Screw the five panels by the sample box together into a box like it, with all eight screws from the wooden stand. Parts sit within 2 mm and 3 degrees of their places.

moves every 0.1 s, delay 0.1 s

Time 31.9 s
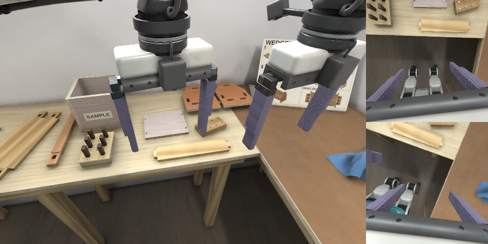C540 R548563313500600500594500534128e614499278 L494563312500600500594500534128e428503278 E485540

hold
E509499
E532497
E565494
E598491
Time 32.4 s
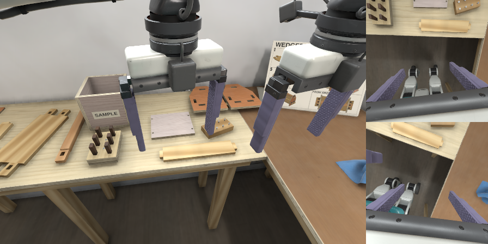C540 R554563309500600500596500527128e617499269 L500563313500600500596500527128e432504283 E490540

E623489
E635488
E632489
E616490
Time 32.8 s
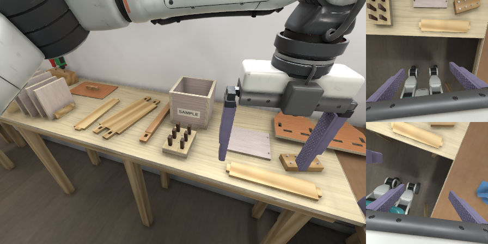C537 R586564271500600500597500475128e621500204 L542564301500600500597500476128e468505309 E520537

E587492
E551495
hold
hold
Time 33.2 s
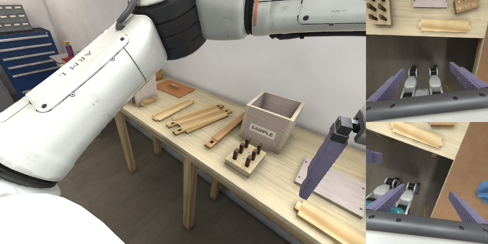C535 R595565237500600500582500442128e605501163 L565565281500600500582500443128e498505315 E540536

hold
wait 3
E497501
E479504
E449510
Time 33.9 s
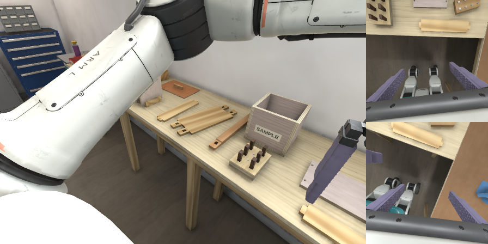C535 R596565236500600500581500441128e604501161 L565565280500600500581500441128e499505315 E541535

E416515
E391520
E382521
E392520
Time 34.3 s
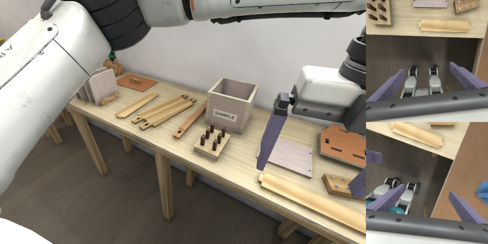C538 R591564258500600500592500462128e617500188 L551564294500600500593500462128e479504313 E528538

E419515
hold
hold
hold
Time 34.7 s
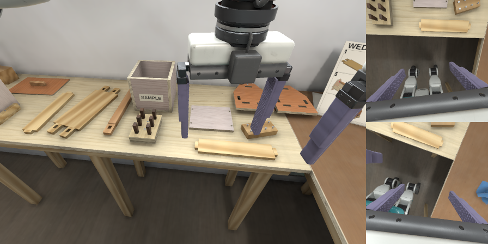C542 R570562295500600500600500505128e623498242 L519563311500600500600500505128e445503297 E502543

hold
hold
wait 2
R512495506508501500460 L488500505503501499500
R525489512517502501460 L475500510505502498500
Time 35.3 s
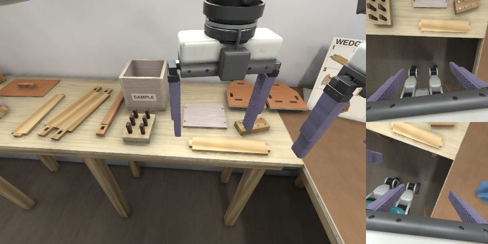C543 R567562298500600500600500509128e623498247 L516562312500600500600500509128e443503295 E500543

R535484517524502502460 L463499513507502497500
R543481521529502501500 L456498516508502498500
R548480523532503501464 L452498518508502499500
R548482524532503501500 L451498517507502500500e455503487
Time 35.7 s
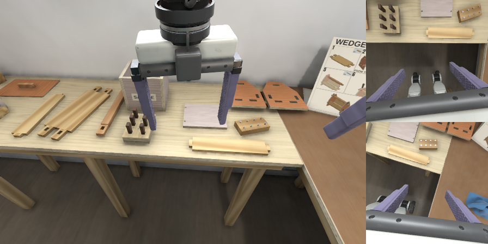C543 R582555305498594534600500506096e634516233 L501562318504599510600495506128e425503294 E500543

R547488525532503501500 L452499516504502502500e461503486
R546494524531504501500e487596483 L451498515502501504500e468504487
R539512522524504500500e476585480 L450498514501500505500e472504487
R528530519517504499500 L449497514500500506500
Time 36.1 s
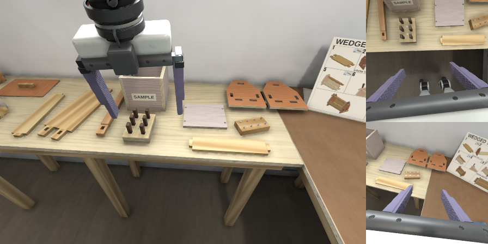C543 R602550316498567574600501502082e635558224 L479561325503598518600496503128e407505288 E500543

R509541518508506501500 L449497514501500506500
R492547516498510504500 L449499514503500504500
R479544516493514507500 L451499515506501502500
R473537516491517509500 L453500515508501501500
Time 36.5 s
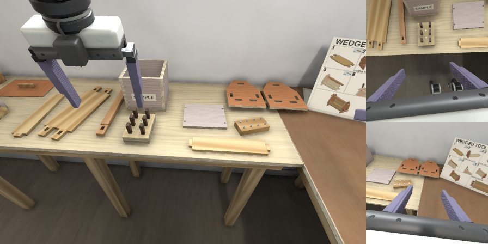C543 R607566324504557582600504492082e626578217 L457560331496598520600503502128e394508282 E500543

R478526512492515508500e522456526 L466500511506501500500
R488515506495510505500e515464518 L482500506504501500500
R491509504497505504500e509471512 L491499503503500500500e493500492
R490506505497503504500e509468511 L492499503502500500500
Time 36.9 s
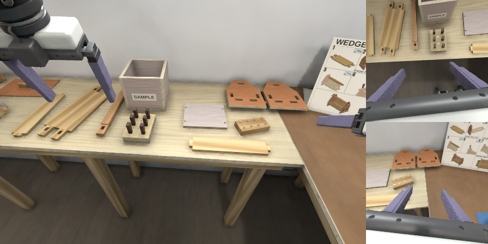C543 R599578329514565574595512472082e634563226 L442560336497596528600503501128e385513274 E500543

R492506503497505503500e509460511 L491500503502500499500
R495508502497506503500e504473512 L491501503502500499500
R495507502497505503500e499493515 L492500503502501500500
R493507503497505503500e497505519 L493500503502501500500
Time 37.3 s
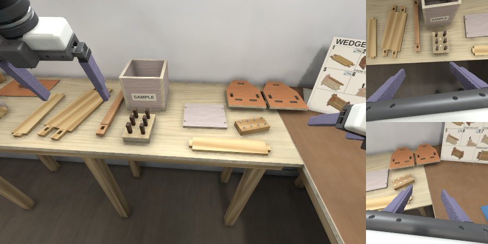C543 R596581330517569570592515463082e637549231 L438560338498595532600502501128e382513271 E500543

R493507504497505503500e494514521 L492501503502500499500
R491508504497505503500e491523522 L491500503503500499500
R482515507494511507500e479534542 L489500504503501499500
R471521512490519511500e467534563 L486500505504501499500
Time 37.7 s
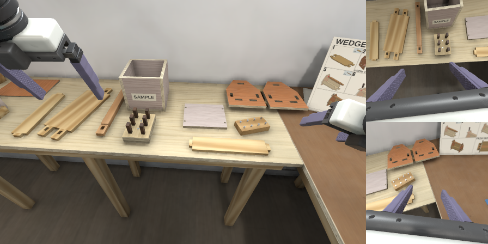C543 R593584332518573566588518456082e634555240 L435560339499594535600501500128e379515268 E500543

R462523516488523512500e461520569 L488501504
R458523516487525513500e460506562
R458523514487525514500e460497553
R457523514487526514500e463492544
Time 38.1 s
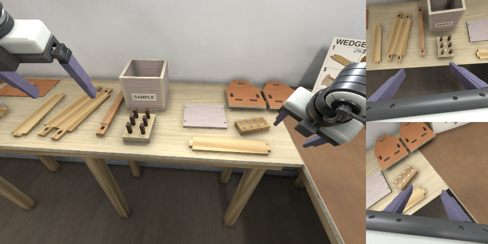C543 R579593337522585548568522430082e619565268 L430560340501592539600500499128e376517265 E500543

R456523514487526514500e464489538 L500500500
R455522515487526515500e466487532
R457521515488525515500e469486526
R459519515489524514500e470488521
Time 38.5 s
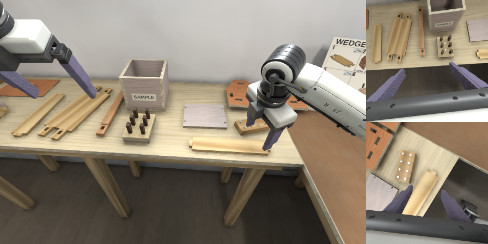C543 R558604345516597517525513404082e602560286 L430560340500592539600500499128e376517265 E500543

R466516512491519512500e474494515
R476512509494513509500e481502508
R487507505498508505500
R495503502500503502500
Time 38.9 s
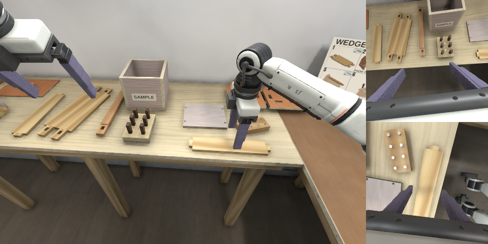C543 R543611350502600500495500400082e590557294 L430560340500592539600500499128e376517265 E500543

hold
hold
R500501500
R500509500
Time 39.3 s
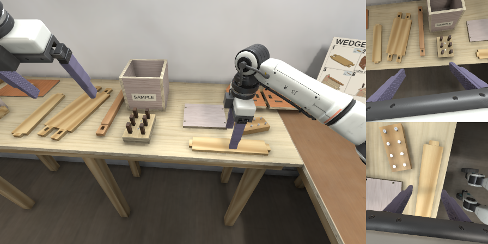C543 R542612351500600500492500400082e589557294 L430560340500592539600500499128e376517265 E500543

R501518500500500501500
R501521500
R500519500
R499517500
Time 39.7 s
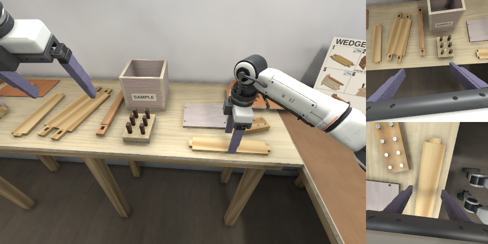C543 R542618351500600500492500400082e589560293 L430560340500592539600500499128e376517265 E500543

R500515500
R500509500
hold
hold
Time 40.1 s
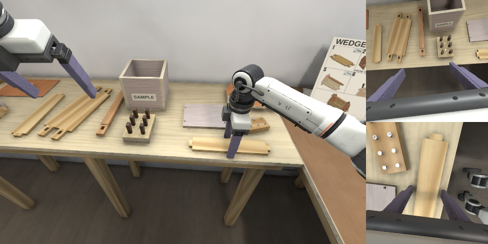C543 R542624351499600500492500400082e589563292 L430560340500592539600500499128e376517265 E500543

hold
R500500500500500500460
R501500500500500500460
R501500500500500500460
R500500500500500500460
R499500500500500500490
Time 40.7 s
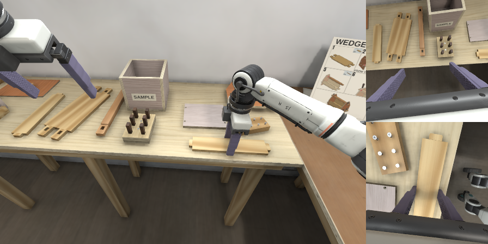C543 R542624351499600500492500400059e589563292 L430560340500592539600500499128e376517265 E500543

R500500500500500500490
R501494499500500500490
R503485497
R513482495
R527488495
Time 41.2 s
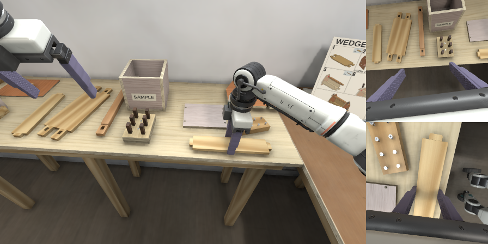C543 R543621350500600500492500400060e590562292 L430560340500592539600500499128e376517265 E500543

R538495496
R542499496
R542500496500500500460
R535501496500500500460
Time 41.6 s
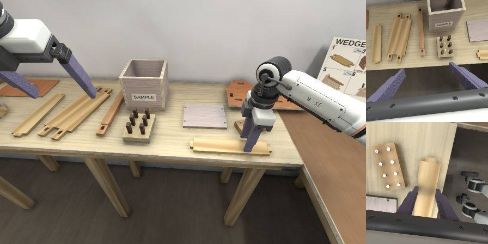C543 R558618348499600500492500400049e601560287 L430560340500592539600500499128e376517265 E500543

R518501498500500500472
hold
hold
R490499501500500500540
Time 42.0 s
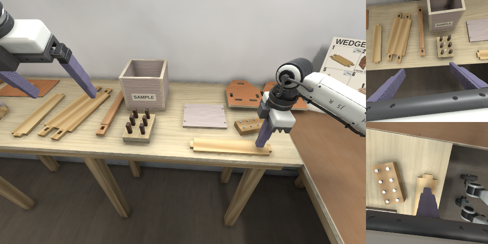C543 R567618347499600501492500400000e607559283 L430560340500592539600500499128e376517265 E500543

R479499502500500500540
R470499503500500499540
R466498504500500499540
R465498504500499500540
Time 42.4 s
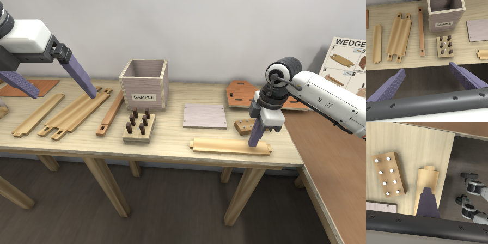C543 R561618348499600500492500400000e602560286 L430560340500592539600500499128e376517265 E500543

R468498503500499500540
R475498502500500500538
R483499502
R492500501
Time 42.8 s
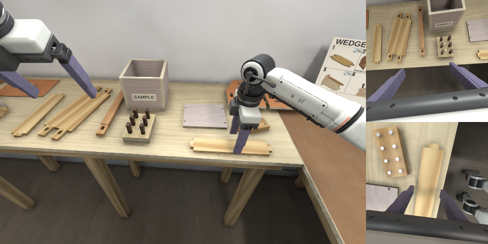C543 R545617349500600500493500400082e593559292 L430560340500592539600500499128e376517265 E500543

hold
hold
R501509500
R501518500
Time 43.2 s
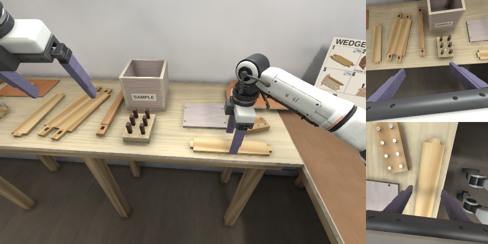C543 R543617350500600500492500400082e591559292 L430560340500592539600500499128e376517265 E500543

R501519500
R500513501
R500507500
hold
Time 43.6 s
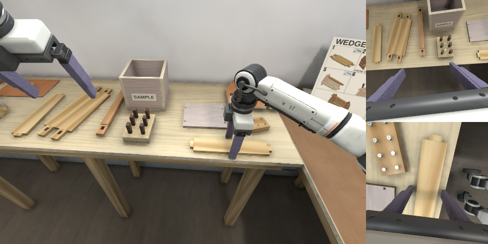C543 R543624350500600500492500400082e591562292 L430560340500592539600500499128e376517265 E500543

hold
hold
R500500500499499500460
R500500500499499500460
R500500500500500500460
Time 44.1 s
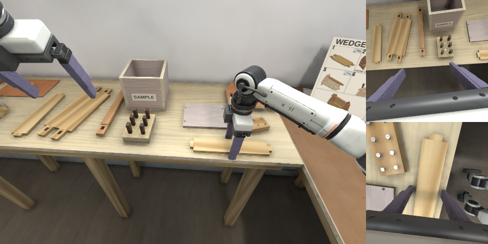C543 R543624350500600500493500400082e591562292 L430560340500592539600500499128e376517265 E500543

R500500500
hold
R500500500500500500460
R500500500500500500490
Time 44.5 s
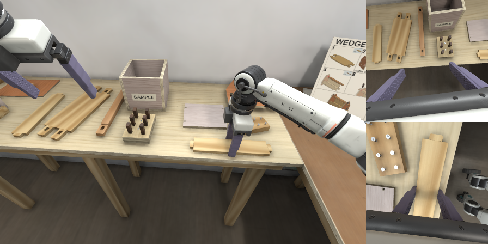C543 R543624350500600500493500400059e591562292 L430560340500592539600500499128e376517265 E500543

R500500500500500500490
R503499500500500500490
R508498500
R516497499
R523498498
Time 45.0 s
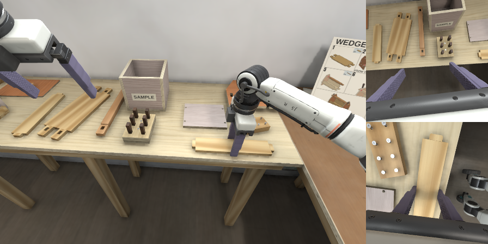C543 R546624350500600500493500400059e592562291 L430560340500592539600500499128e376517265 E500543

R528499498
R531499498
R533499498
R534500498500501499500
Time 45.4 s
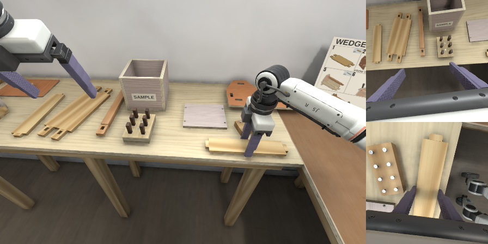C543 R559623348500600500493500400059e600561287 L430560340500592539600500499128e376517265 E500543

R534500498
R534499498
R531499498
R526500498
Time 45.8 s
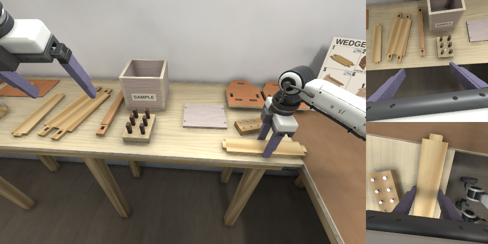C543 R574623347500600500492500400059e608560282 L430560340500592539600500499128e376517265 E500543

R519501498
R514502499
R509501500
R504500500
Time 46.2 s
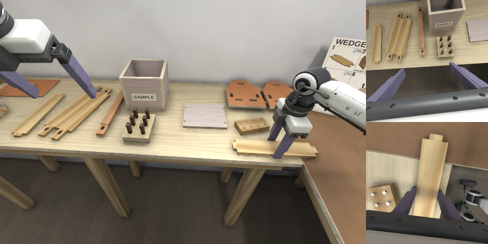C543 R581624347500600500492500400059e612559278 L430560340500592539600500499128e376517265 E500543

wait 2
R500500500500500500540
R500500500500500500540
R500500500500500500540
R500500500500500500535
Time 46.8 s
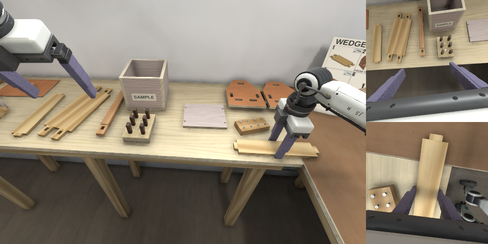C543 R582624347500600500492500400065e612559278 L430560340500592539600500499128e376517265 E500543

hold
hold
R499498500
R499488500
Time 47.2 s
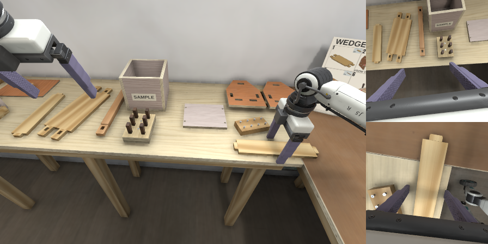C543 R582624347500600500492500400100e612559278 L430560340500592539600500499128e376517265 E500543

R501477499500499500500
R510470497500496500500
R520468494500491499500
R533474491500486499500
